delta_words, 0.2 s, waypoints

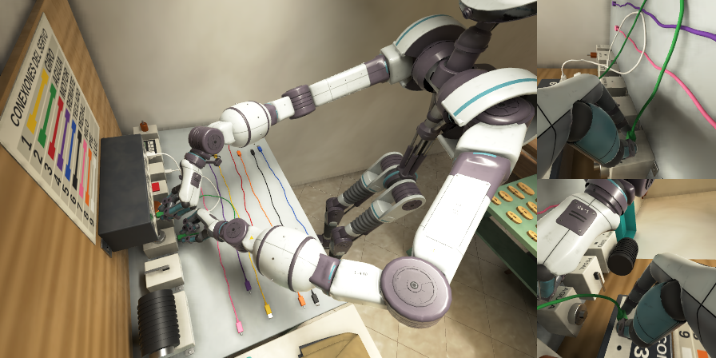R -220 669 393, -72 63 -31, 36 -4 -93, 1, tips 22 43 153, 24 73 155, 9 56 79. L -177 818 395, -75 62 -23, 33 4 -94, 1, tips 22 -43 153, 24 -73 155, 9 -56 79. Base. Camera 869, 11 76 64, 99 -14 0

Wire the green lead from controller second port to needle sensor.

R left 7 down 2 near 2 tipaway 0 close 1t502521493i504480492m500500500 L left 7 down 2 near 2 close 1t502478492i504523491m500500500 B500500500
